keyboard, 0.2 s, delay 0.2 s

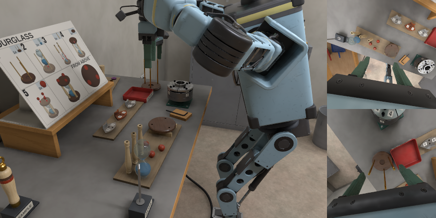R -48 386 1280, 0 100 0, -52 0 -86, 95. L -40 237 771, -1 100 0, 13 0 99, 66. Base. Camera 559, 0 47 88, 100 -1 0

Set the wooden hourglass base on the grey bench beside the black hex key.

R> f15
